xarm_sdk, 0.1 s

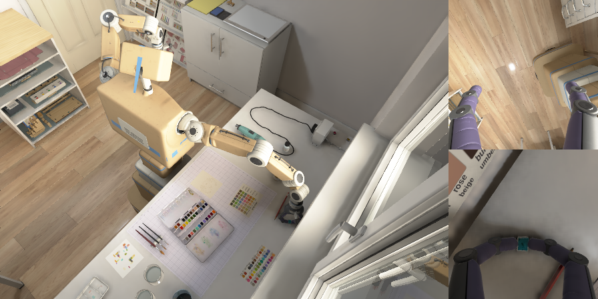R 73 -815 0, -22 -14 -97, -54 84 0, 13, tips 0 -16 129, 0 14 130. L 370 291 192, 0 0 -100, -34 -94 0, 126, tips 0 75 146, 0 -74 147. Base. Camera -535 -820 1406, 45 31 -84, 60 -80 2
right.set_servo_cartesian([73.1, -815.0, 0.2, 179.8, -15.1, -147.1])
right.set_gripper_position(86)
right.move_thumb(0.0, -15.6, 129.5)
right.move_index(0.0, 13.7, 130.4)
left.set_servo_cartesian([369.8, 290.9, 191.9, -179.9, 0.0, -20.0])
left.set_gripper_position(850)
left.move_thumb(0.0, 74.6, 146.0)
left.move_index(0.0, -74.1, 146.5)
base.move(0.0, 0.0, 0.0)

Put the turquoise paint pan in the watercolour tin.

right.set_servo_cartesian([73.4, -814.7, 3.1, 179.9, -15.1, -147.2])
right.set_gripper_position(66)
right.move_thumb(0.0, -14.5, 129.0)
right.move_index(0.0, 11.9, 129.8)
left.set_servo_cartesian([369.7, 290.8, 191.9, -179.9, 0.0, -20.0])
base.move(-0.1, -0.1, 0.0)
